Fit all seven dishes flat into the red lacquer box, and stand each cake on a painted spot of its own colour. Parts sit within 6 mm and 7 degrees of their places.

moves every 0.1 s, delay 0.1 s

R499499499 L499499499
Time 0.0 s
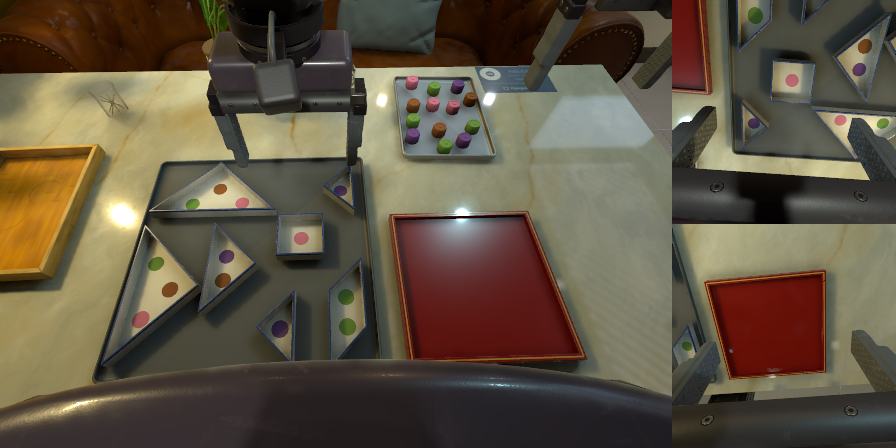C559 R567561331500600500600500502110e593492259 L488574315500600500400500498110e429483261

R499497499 L499498499
R499493499e499494502 L499494499e501494502
R499487499e500487502 L499487499e501487502
R499482498e500482502 L499482498e501482502
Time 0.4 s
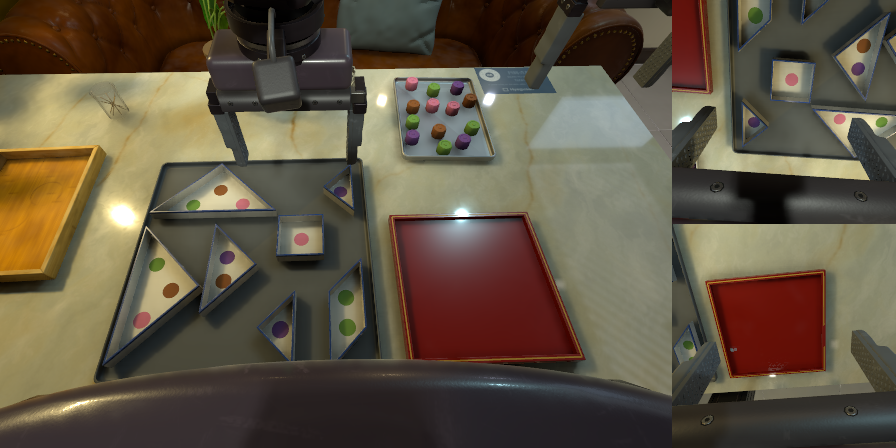C559 R567561331500600499600500502110e593493259 L488574316500600500400500498110e429484261

R499477498e498479502 L499478498e501480500
R499472499e495477501 L499473499e501479498
R499475499e496478501 L499475499e501480500
R499480499e499480502 L499479499e501481502
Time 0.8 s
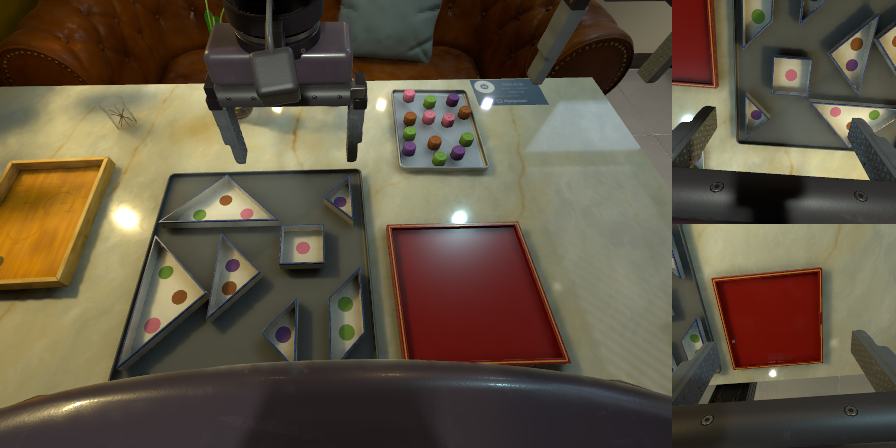C559 R567559331500600500600500502110e592492259 L488572315500600500400500498110e429484260

R499481499e499481502 L499481499e501481502
R499481499e500481502 L499481500e501481502
R499480499e500481502 L499481499e501480502
R499479498e499480502 L499480499e501480501
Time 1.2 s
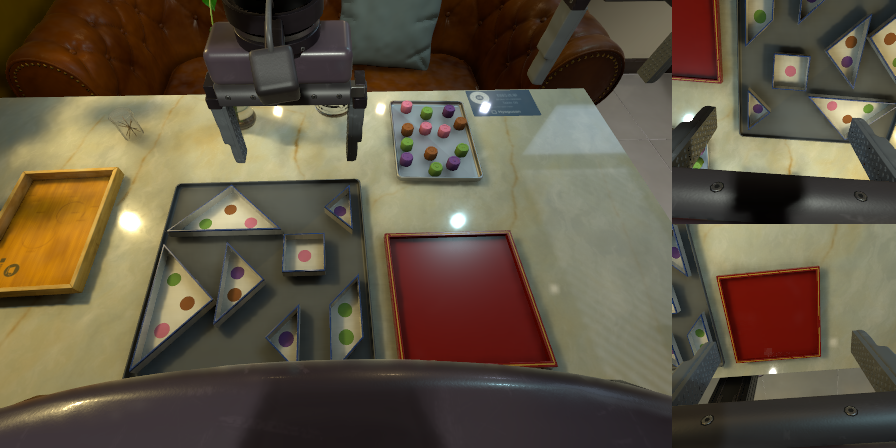C559 R567559331500600500600500502110e592492259 L488572315500600500400500498110e429484260

R499479498e499480502 L499479499e501480501
R499480499e499480502 L499480499e501480502
R499479499e499480502 L499480498e501480502
R499479499e499480502 L499480498e501480501
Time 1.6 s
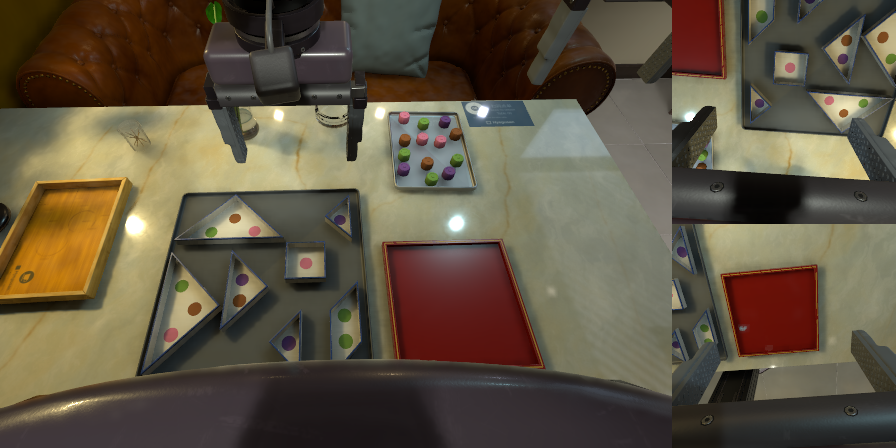C559 R567559331500600500600500502110e592492259 L488572315500600500400500498110e429484260

R499480499e499480502 L499480499e501480502
R499480498e499480502 L499480499e501480502
R499481498e500481503 L499481499e501481502
R499485499e502483503 L499485499e501482504
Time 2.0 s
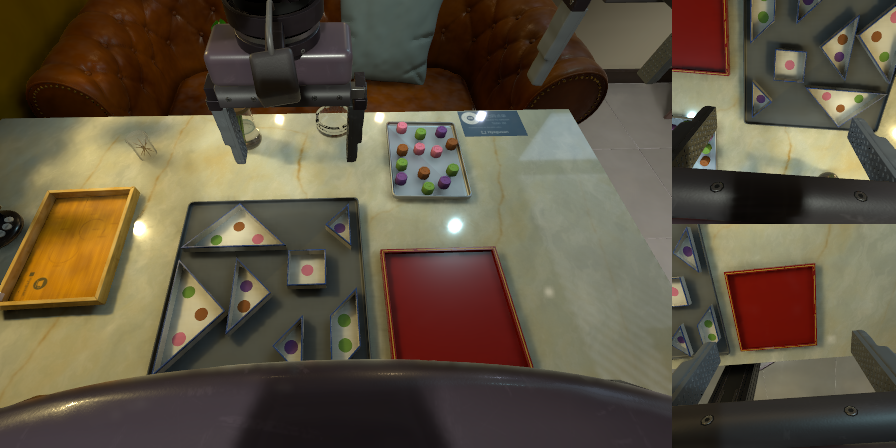C559 R567559330500600500600500502110e592492259 L488572315500600500400500498110e429484260

R499491499e502488503 L499491499e501487505
hold
L499500498
hold
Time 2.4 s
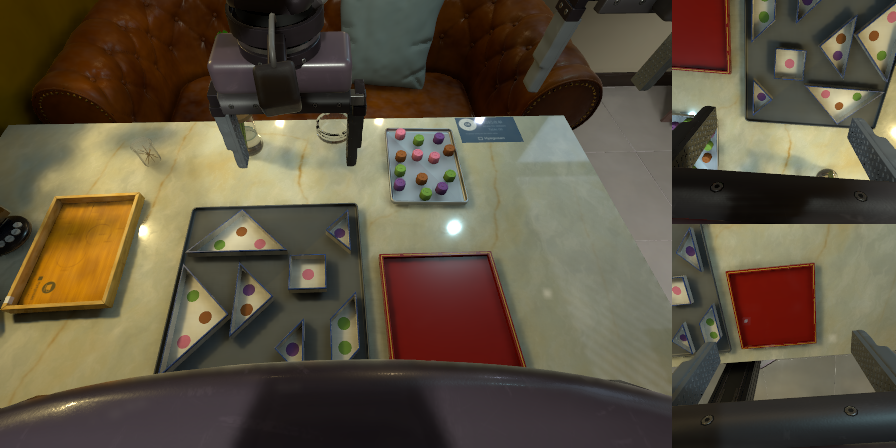C559 R567561330500600499600500502110e593492259 L488574316500600500400500498110e429483261

hold
R505498500 L498512501500497500500e497506515
R514499502 L498526504500494500500e496511526
R524500505501500500500 L497537507500489500500
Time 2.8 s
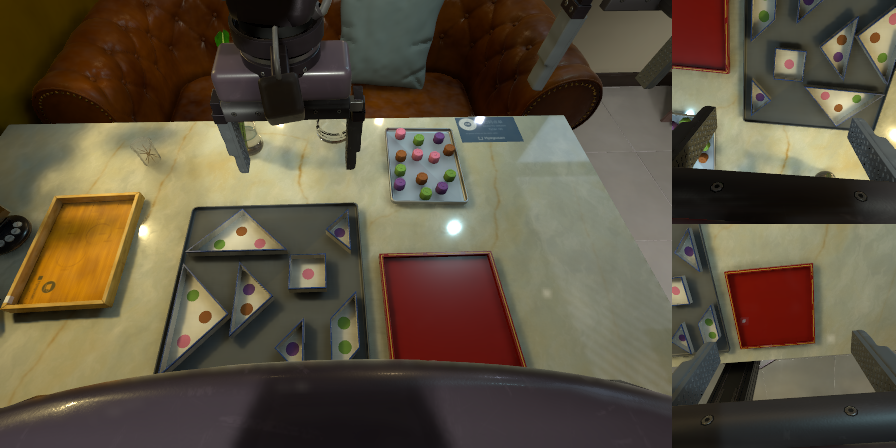C559 R569561331500600500600500502110e593492259 L487578316500600500400500495110e428484264

R532499507 L497543509501484500500
R541498508 L497547509501478500500
R547499508 L497547508500473499500
R547499508500500499500 L497547508500470499500
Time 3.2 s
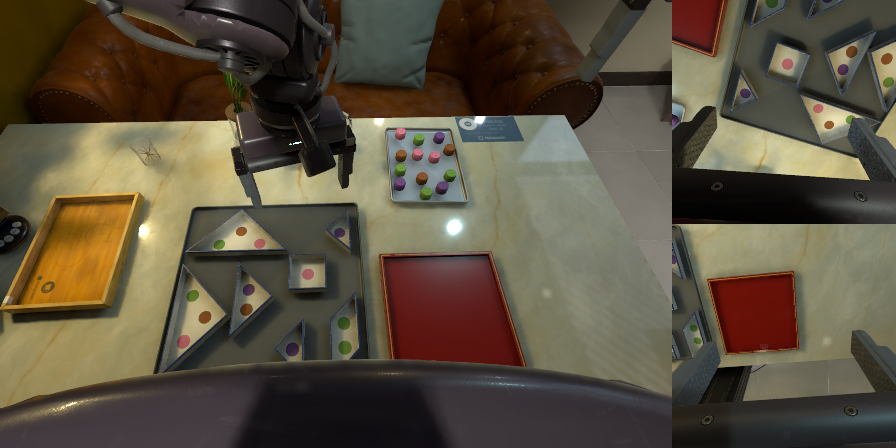C559 R585561334499600500600501502110e595493258 L486598320500600500406500467110e429491277

R544499508 L496548508501468500500
R536498507 L496548508501467500500
R528499505 L496547509500467500500e499538534
R514499502 L496547509500468499500e497543533
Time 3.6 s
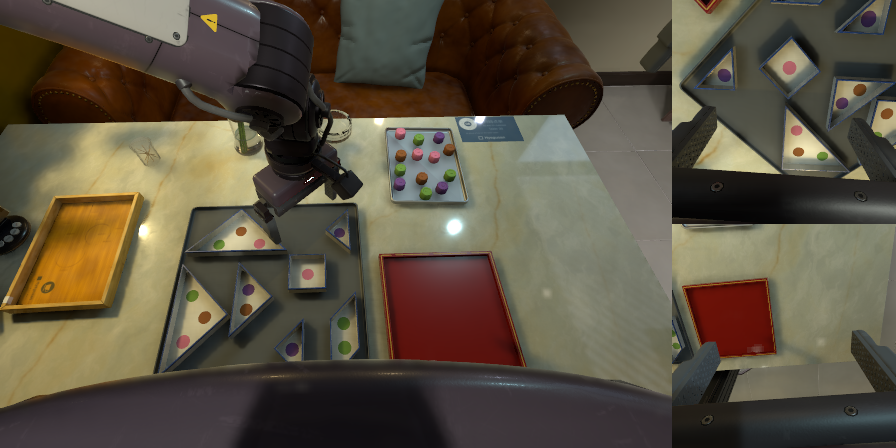C559 R603561338500600500600500502110e594493261 L485620324500600500433500426110e430503292

R503499499 L496548508501468499460e495548530
R498498498 L496547508501469500460e498547525
L496547508500471500460e498548521
L497544508500476500500e497546516
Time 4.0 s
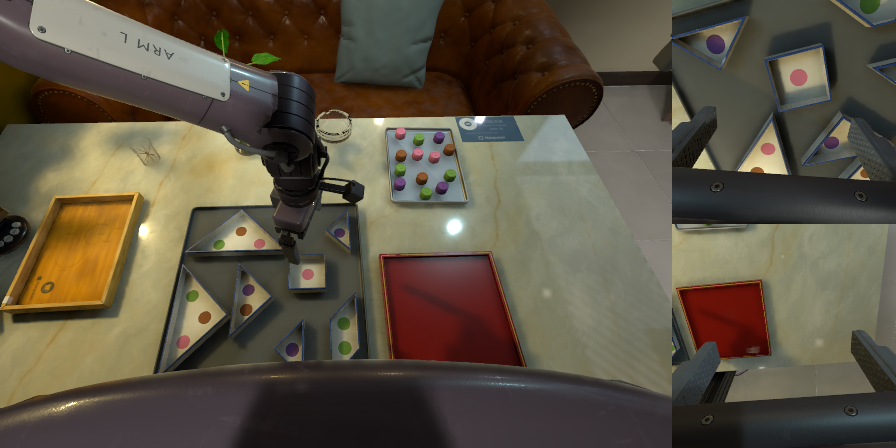C559 R606561339500600500600500502110e594494262 L484642329500600500476500403110e429523305

L497541507501481500500
L498533506501487500460
L498523504501493500460
L498511501501497500460
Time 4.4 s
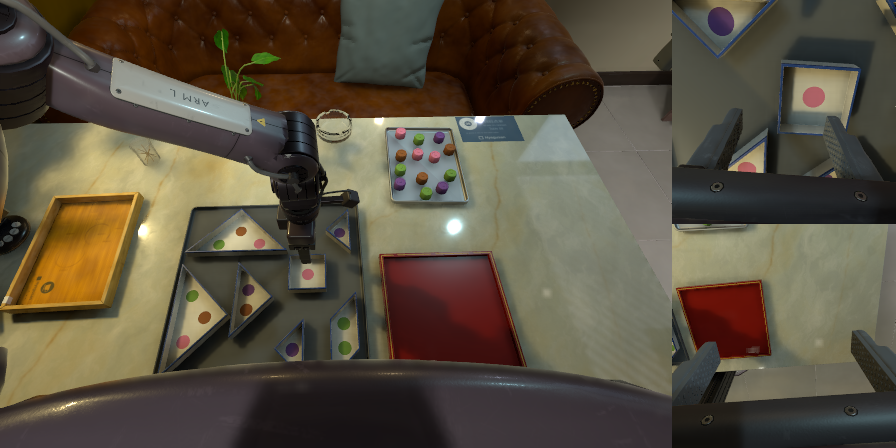C559 R606561339500600500600500502110e594493262 L483658332500600500502500400060e429540311

L499502499500499499461
L500499499
hold
hold
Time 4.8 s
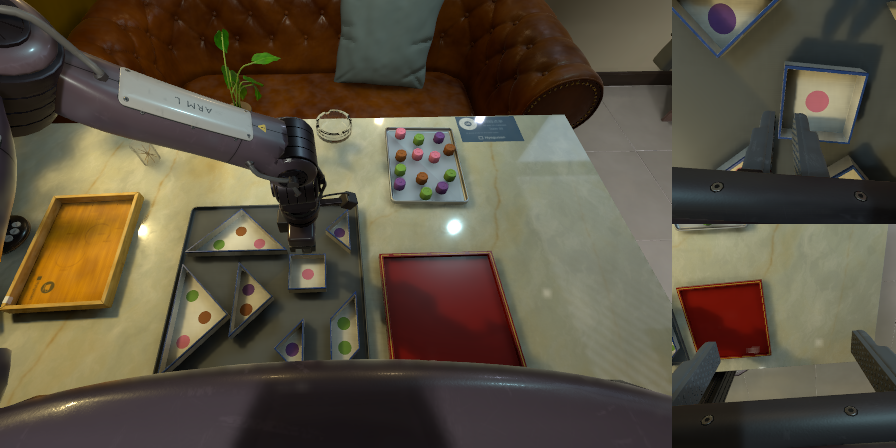C559 R606561339500600500600500502110e594493262 L483660332500600500504500400014e429542311

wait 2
L499499499
R498498497 L498498498
hold
R498498497 L499499499
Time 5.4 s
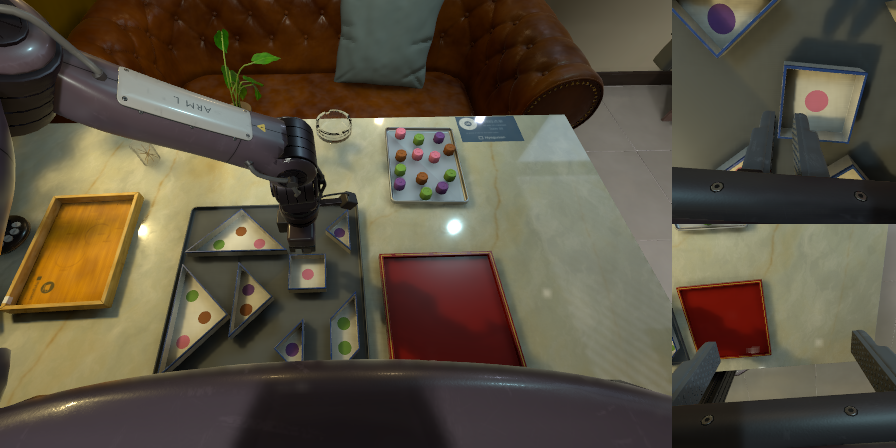C559 R606561338500600500600500502110e594493262 L483660332500600500504500400014e429542311

R498499498
hold
L499500499
L499505499
L499512500500500501500e502512502
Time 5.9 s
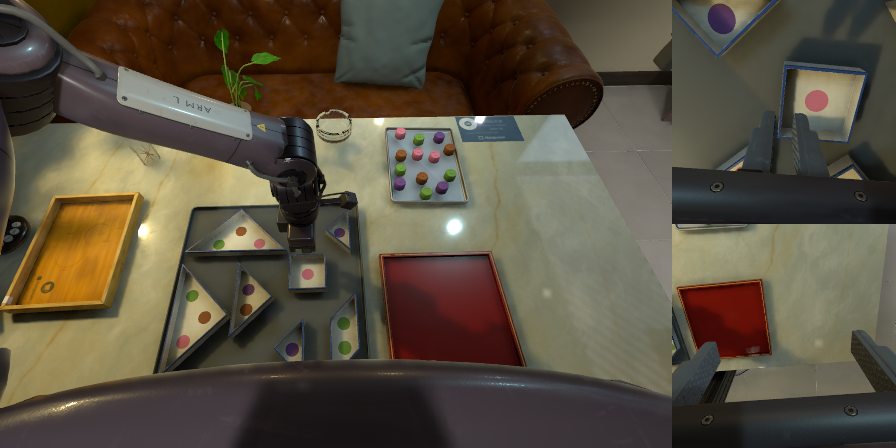C559 R605560338500600500600500502110e594493262 L483660332500600500504500400014e429542311

Re501502506 L498517501e501522503
L498520502e501523502
Re500500505 L498519501e504516502
L499516499
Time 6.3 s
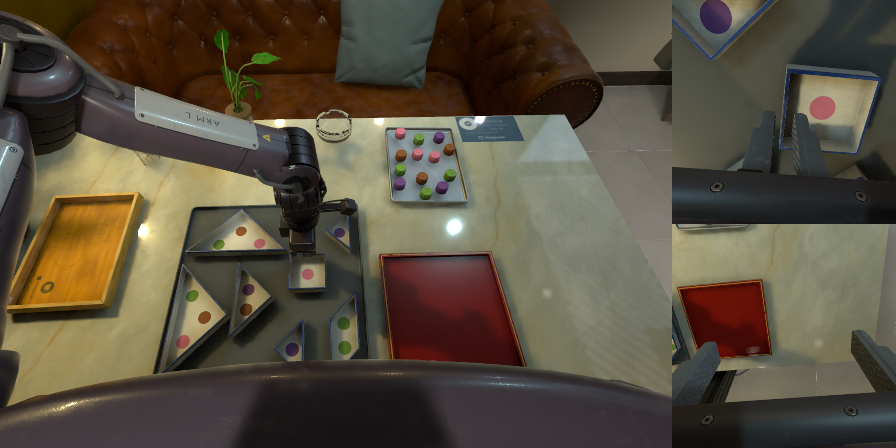C559 R605560338500600500600500502110e594494262 L482667333499600500504500400014e429549312

L499512499
L499510498e500512500
Le498508499
L499501499
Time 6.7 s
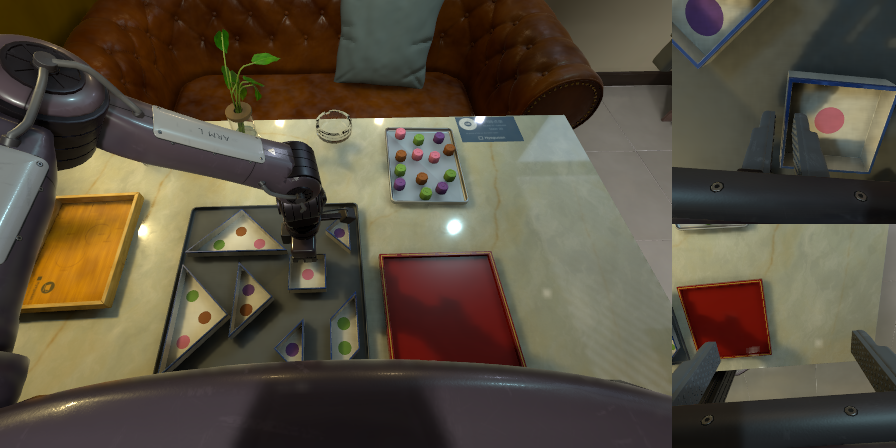C559 R605561338500600500600500502110e594494262 L482674333499600500504500400014e430555312

hold
L499499499500500500486
L499499499
hold
hold
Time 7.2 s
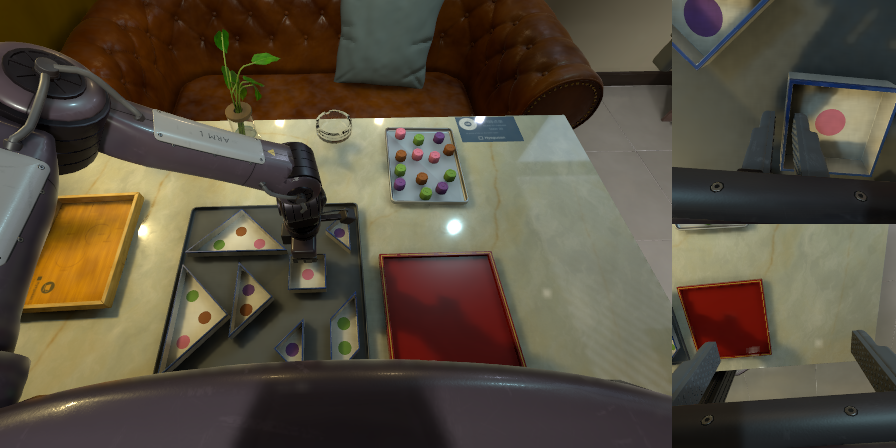C559 R605561338500600500600500502110e594494262 L482674333499600500503500400014e430555312

hold
hold
hold
hold
L499490499
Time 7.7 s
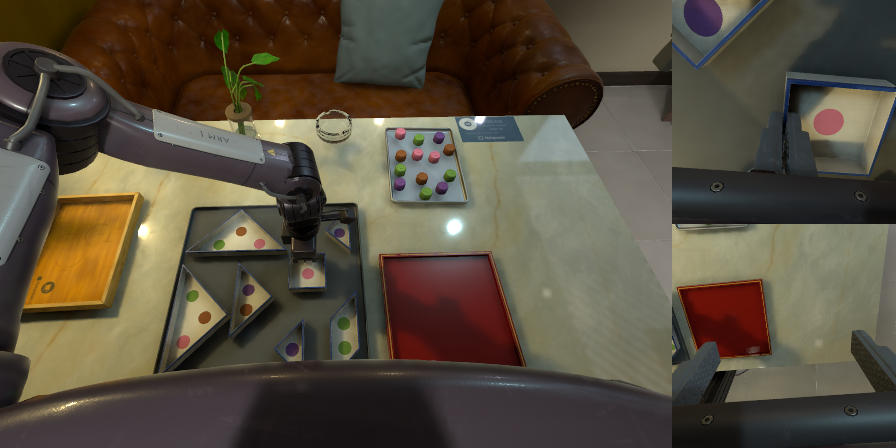C559 R605561338500600500600500502110e594494262 L482674333499600500504500400002e430555312

L500480499
L502475499500499500500
L504475498500498500500
L510480497500493500500
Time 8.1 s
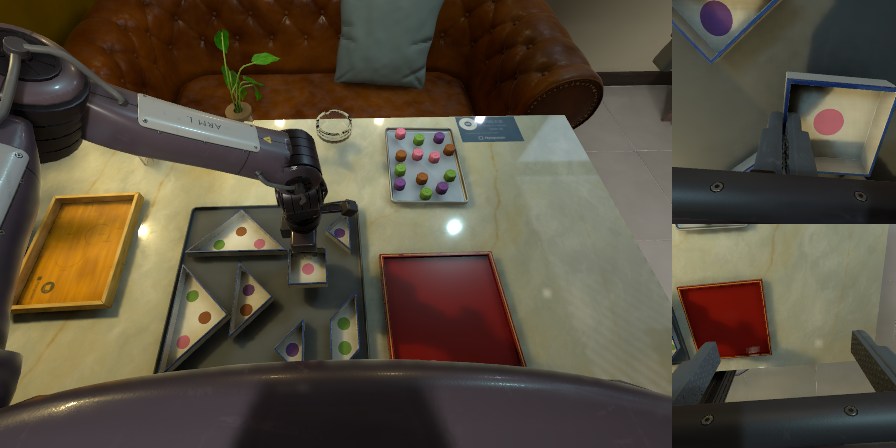C559 R605561338500600500600500502110e595494262 L483666333499600500505500400002e429551312

L517486496500488500500
L522491495500482500500
L523494495500477500500
L522496495500473500500
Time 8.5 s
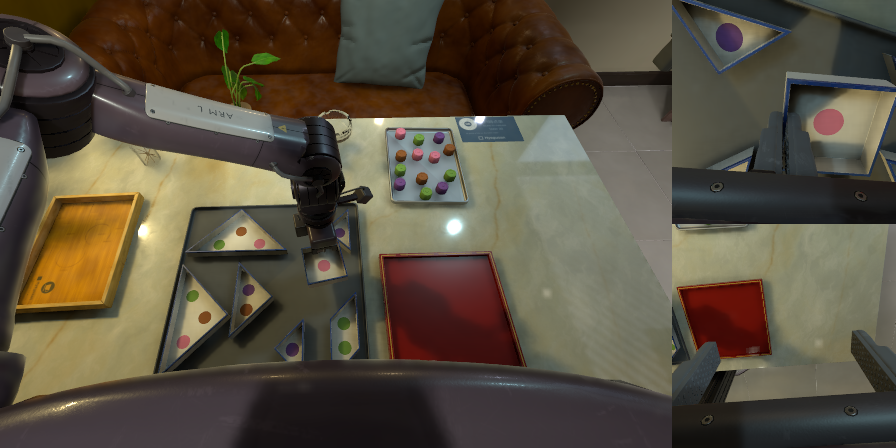C559 R605561338500600500600500502110e594494262 L491660331499600500527500404002e432550312

L523498495500470500500
L523499495501469500500
L523499495501471499500
L523499495500476499500
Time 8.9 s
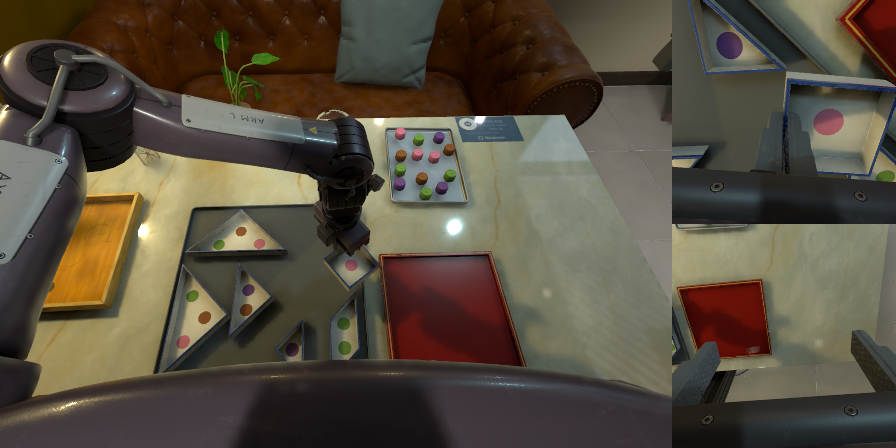C559 R605561338500600500600500502110e594494262 L502660330499600500567501425002e438555313

L522500495500481500500
L521500495500487500500
L519499496500493500500
L511499497500497499500
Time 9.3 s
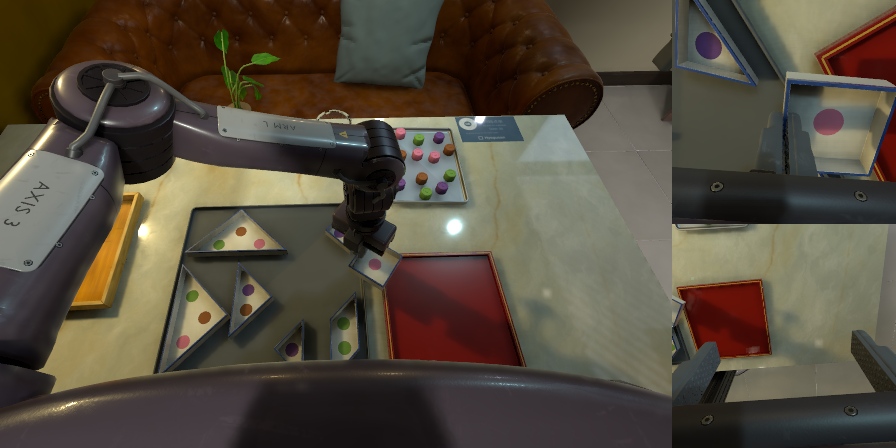C559 R605561338500600500600500502110e594494262 L512660328499600500583501445002e446559313

hold
hold
L498499499500500500500
B500499499
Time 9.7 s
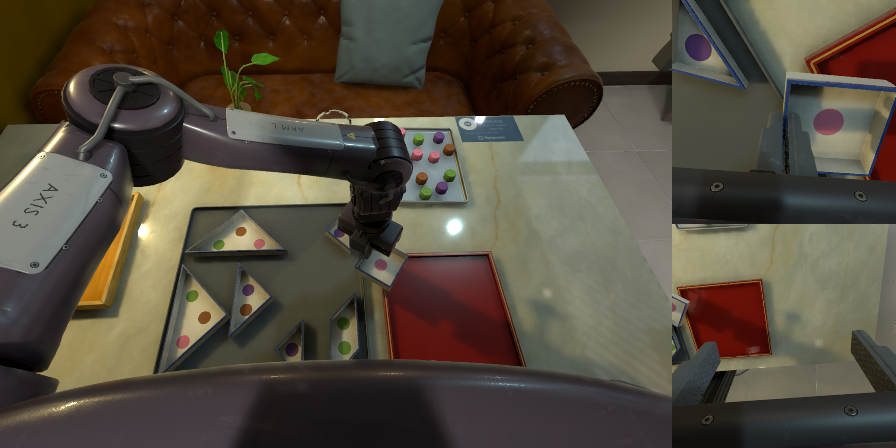C559 R605561338500600500600500502110e594494262 L514660328500600500584500446002e448560312

B498493494
B493482485
B488470474
B485460466
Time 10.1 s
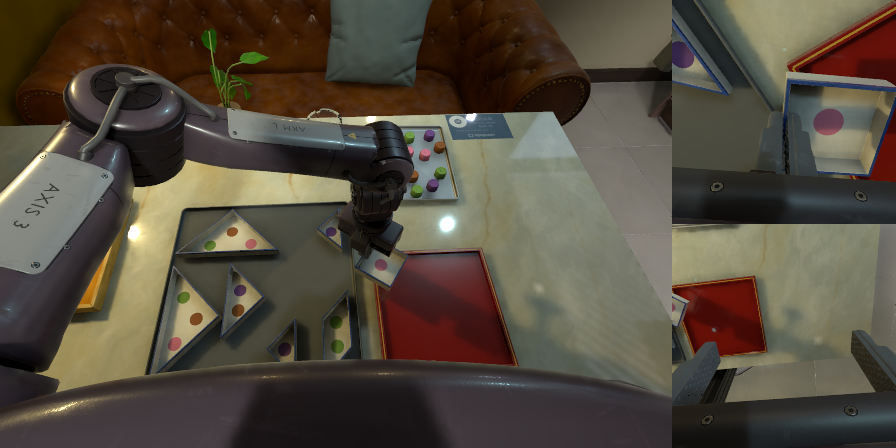C559 R606560338501600500600499502110e595494262 L515660327500600500584499446002e449560311

B484455462
B483456463
B485460467
B488469473
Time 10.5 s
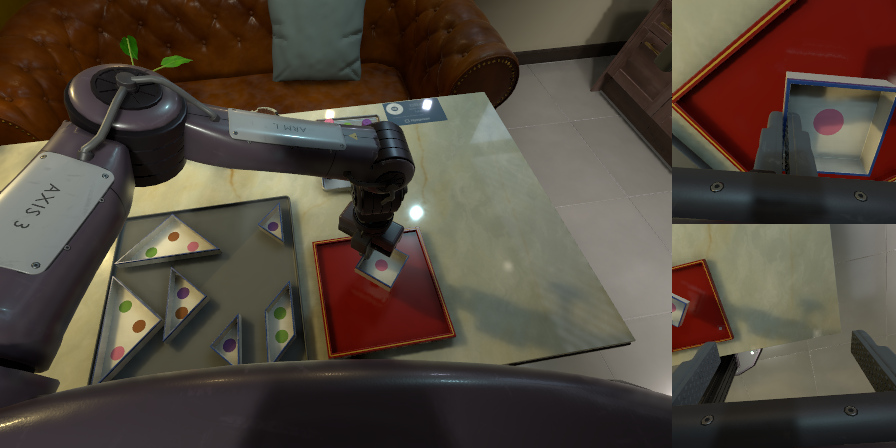C559 R605561338499600500600501502110e590494264 L513660328499600500584501446002e443560313

B493480482
B497493493
hold
hold
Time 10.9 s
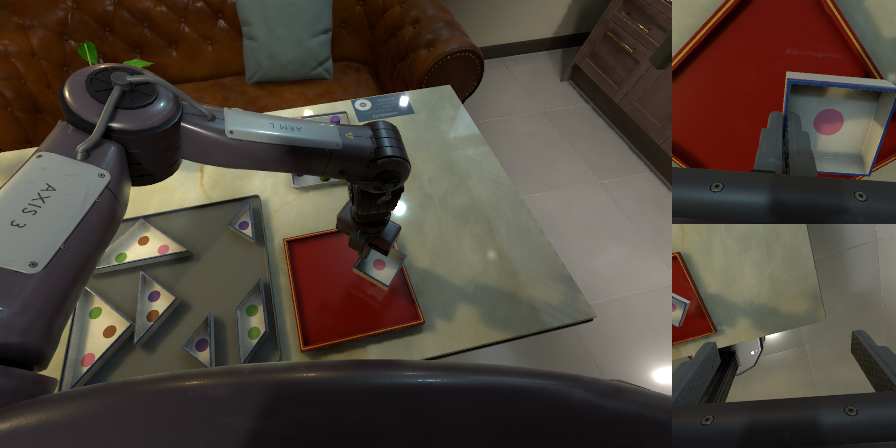C559 R604561339500600500600500502110e592494263 L512660328499600500584501446002e446560313

hold
hold
hold
hold
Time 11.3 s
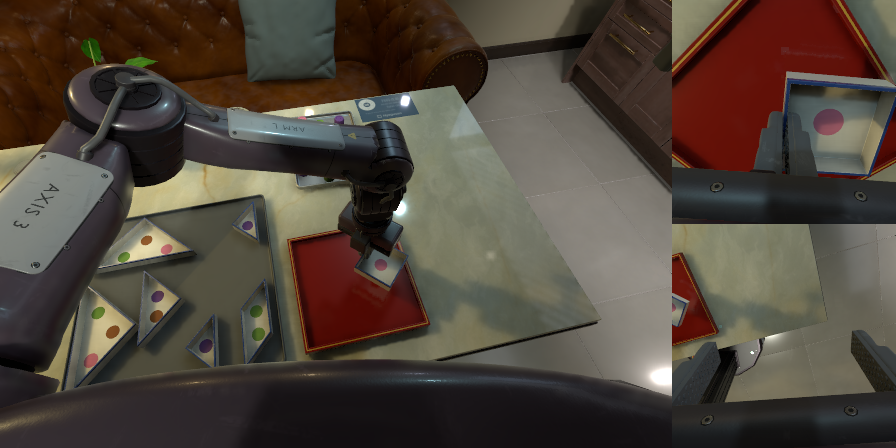C559 R606561338500600500600500502110e595494262 L514660328500600500584500446002e449560312

hold
hold
hold
L497507500
